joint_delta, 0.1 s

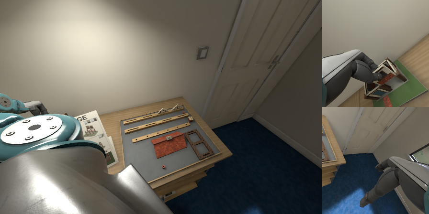R joints 76 52 -58 134 -123 100 -111, 429 -200 308, 0 0 -100, 100 0 0, 96, tips 15 -12 123, 21 106 124, 4 106 125. L joints 79 139 -113 81 108 -20 0, -18 796 181, 2 7 -100, -42 -90 -7, 1, tips 15 -38 124, 21 -53 126, 4 -55 125. Torso joints 373. Base. Head 43 41. Camera 108 57 617, 55 51 -66, 68 -73 0

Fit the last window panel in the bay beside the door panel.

R500499500500500500500500 L512493484493496509499499t502485494i499512495m500504498 B500500500 E499500
